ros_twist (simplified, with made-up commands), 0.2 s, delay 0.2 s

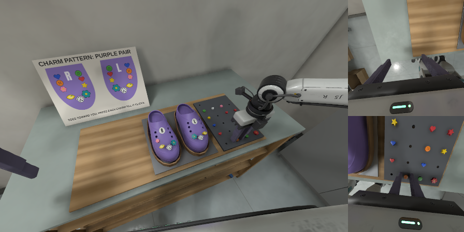R 403 -316 853, 0 0 -100, 22 -98 0, 26. L 271 368 1022, 0 0 -100, 22 -98 0, 110. Base. Head -7 49. Camera 147 -10 1335, 65 -8 -76, -12 -99 0

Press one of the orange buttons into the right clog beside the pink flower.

right_twist: {linear: {x: -0.001, y: 0.000, z: -0.002}, angular: {x: 0.00, y: 0.00, z: 0.00}}
right_gripper: {position: 0.000}
left_twist: {linear: {x: 0.000, y: 0.000, z: 0.000}, angular: {x: 0.00, y: 0.00, z: 0.00}}
left_gripper: {position: 0.110}
cmd_vel: {linear: {x: 0.000, y: 0.000}, angular: {z: 0.00}}
head: {pan: 0.00, tilt: 0.00}
